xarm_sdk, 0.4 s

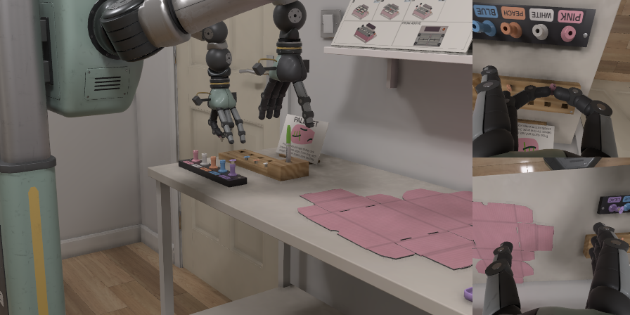R 463 -225 208, 0 0 -100, -1 100 0, 126, tips 0 -75 145, 23 74 147, 0 74 147, -23 74 147. L 530 169 86, -1 -7 -100, 3 100 -7, 3, tips 0 13 129, 23 -88 140, 0 -8 131, -23 -78 144. Base. Camera -445 -1340 448, 55 80 -23, 83 -56 -1
right.set_servo_cartesian([462.7, -224.8, 208.2, 179.9, 0.0, -179.7])
right.set_gripper_position(850)
right.move_thumb(0.0, -75.3, 145.1)
right.move_index(23.0, 73.7, 146.7)
right.move_middle(0.0, 73.7, 146.7)
right.move_ring(-23.0, 73.7, 146.7)
left.set_servo_cartesian([529.6, 169.3, 85.8, -175.8, -0.6, 178.5])
left.set_gripper_position(23)
left.move_thumb(0.0, 13.1, 129.4)
left.move_index(23.0, -88.4, 140.5)
left.move_middle(0.0, -8.0, 131.0)
left.move_ring(-23.0, -78.3, 144.4)
base.move(0.0, 0.0, 0.0)

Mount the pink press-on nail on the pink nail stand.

right.set_servo_cartesian([462.9, -224.7, 208.2, 180.0, 0.0, -179.7])
right.move_index(23.0, 73.6, 146.8)
right.move_middle(0.0, 73.6, 146.8)
right.move_ring(-23.0, 73.6, 146.8)
left.set_servo_cartesian([456.0, 187.2, 83.0, -178.6, -2.4, 179.1])
left.set_gripper_position(0)
left.move_thumb(0.0, 8.2, 126.9)
left.move_index(23.0, -89.5, 140.0)
left.move_middle(0.0, -0.1, 126.6)
left.move_ring(-23.0, -78.2, 144.3)
base.move(-0.1, -0.1, 0.0)
